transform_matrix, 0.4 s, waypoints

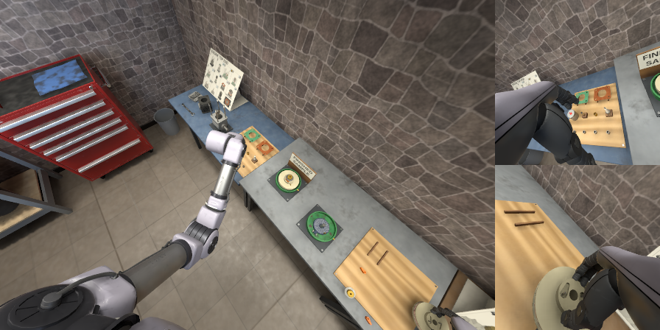R 273 -726 59, 0 0 -100, 98 -21 0, 48, tips 15 11 124, 23 74 125, 5 73 125, -11 40 60, -27 37 55. L 605 223 243, 0 0 -100, -100 0 0, 96, tips 15 12 123, 26 -105 124, 5 -106 125, -16 -106 122, -40 -102 103. Base. Camera 221 24 897, 45 17 -88, 36 -93 0
right matrix: 0.211 0.977 -0.004 0.273 0.977 -0.211 -0.004 -0.726 -0.005 -0.003 -1.000 0.059; gripper: 0.048; thumb: 0.015 0.011 0.124; index: 0.023 0.074 0.125; middle: 0.005 0.073 0.125; ring: -0.011 0.040 0.060; little: -0.027 0.037 0.055
left matrix: 0.000 -1.000 0.000 0.605 -1.000 0.000 0.000 0.223 0.000 0.000 -1.000 0.243; gripper: 0.096; thumb: 0.015 0.012 0.123; index: 0.026 -0.105 0.124; middle: 0.005 -0.106 0.125; ring: -0.016 -0.106 0.122; little: -0.040 -0.102 0.103
base: 0.000 0.000 0.000

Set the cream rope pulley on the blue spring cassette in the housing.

right matrix: 0.210 0.978 -0.004 0.273 0.978 -0.210 0.000 -0.724 -0.001 -0.004 -1.000 0.105; gripper: 0.033; thumb: 0.017 0.037 0.120; index: 0.022 0.060 0.122; middle: 0.005 0.061 0.121; ring: -0.011 0.041 0.057; little: -0.027 0.038 0.053
